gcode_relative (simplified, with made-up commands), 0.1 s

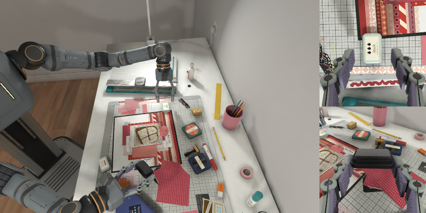R 688 105 133, 29 93 -25, 95 -30 0, 57. L 546 484 57, 26 -37 -89, -82 -57 0, 57. Camera 891 -70 743, -37 54 -75, 85 53 -4

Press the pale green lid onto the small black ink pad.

T1 G91 G1 X0.0 Y0.0 Z0.0 A0.0 B0.0 C0.0 S47.0
T2 G91 G1 X2.3 Y-1.6 Z-5.4
